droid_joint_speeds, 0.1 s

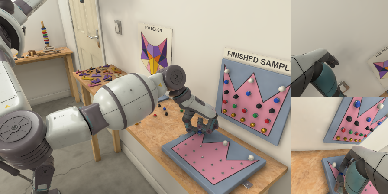R joints 43 67 -7 96 40 -75 49, 697 -679 868, -1 0 -100, 77 -64 0, 0, tips 24 44 133, 27 73 135, 9 56 78. L joints 148 46 -72 133 73 -102 80, 561 94 1345, 36 3 -93, -93 1 -36, 119, tips 22 14 152, 30 -130 154, 6 -130 154. Torso joints 410. Base. Camera 249 -1147 1346, 39 80 -46, 89 -45 -3

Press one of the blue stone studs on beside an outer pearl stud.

[-0.03, -0.02, 0.00, -0.01, -0.03, 0.04, 0.01, 1.00, 0.000, 0.000, 0.000, 0.000, 0.000, 0.000, 0.000, 0.000, 0.000, 0.00, 0.00, 0.00, 0.00, 0.00, 0.00, 0.00, 0.00, 0.000, 0.000, 0.000, 0.000, 0.000, 0.000, 0.000, 0.000, 0.000, 0.000, 0.000, 0.000, 0.00]
